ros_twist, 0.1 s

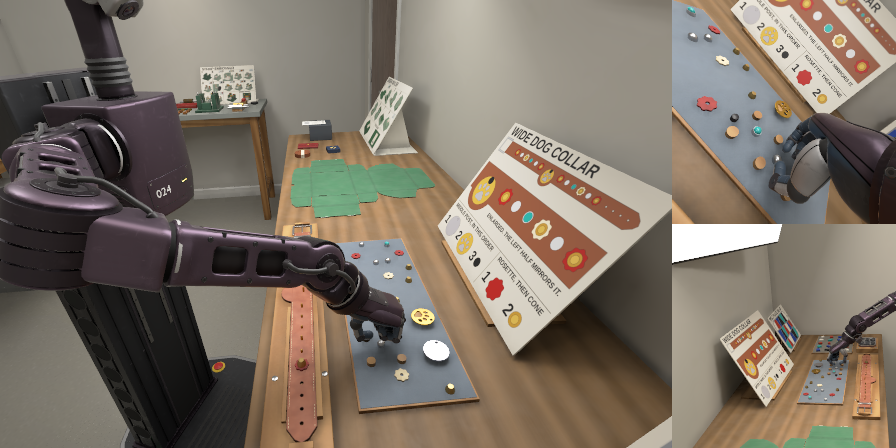R 577 -138 905, -1 0 -100, 86 52 0, 7, tips 15 26 91, 15 54 92, 6 36 62, -8 34 56, -18 33 50. Camera 642 -545 1339, -26 84 -48, 96 28 -4

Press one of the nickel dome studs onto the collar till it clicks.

twist: {linear: {x: 0.000, y: 0.000, z: 0.000}, angular: {x: 0.00, y: 0.00, z: 0.00}}
gripper: {position: 0.007}
thumb: {thumb_x: 0.000, thumb_y: 0.000, thumb_z: 0.000}
index: {index_x: 0.000, index_y: 0.000, index_z: 0.000}
middle: {middle_x: 0.000, middle_y: 0.000, middle_z: 0.000}
ring: {ring_x: 0.000, ring_y: 0.000, ring_z: 0.000}
little: {little_x: 0.000, little_y: 0.000, little_z: 0.000}
